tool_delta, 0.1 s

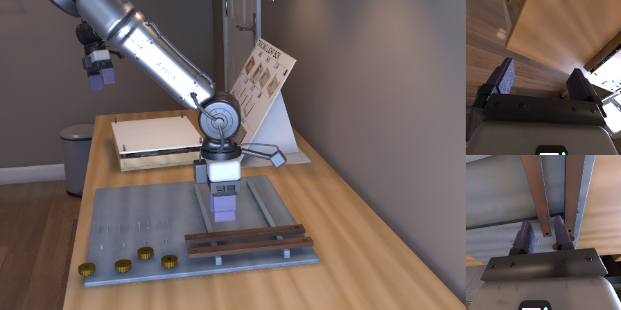R -30 442 1040, 0 100 0, 17 0 -99, 37. L -435 408 2026, 20 94 -28, 55 -34 -76, 94. Base. Camera 521, -1 31 95, 100 3 0

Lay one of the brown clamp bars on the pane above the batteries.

R528500515499501501500 L500500500
